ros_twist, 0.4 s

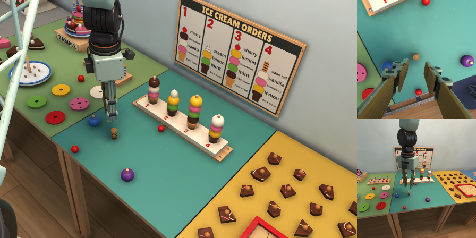R 593 376 137, 1 0 -100, -50 -87 0, 40. Camera 62 -288 883, 60 43 -67, 64 -76 9

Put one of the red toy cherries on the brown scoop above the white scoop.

twist: {linear: {x: -0.197, y: 0.068, z: -0.089}, angular: {x: 0.00, y: 0.00, z: 0.00}}
gripper: {position: 0.040}
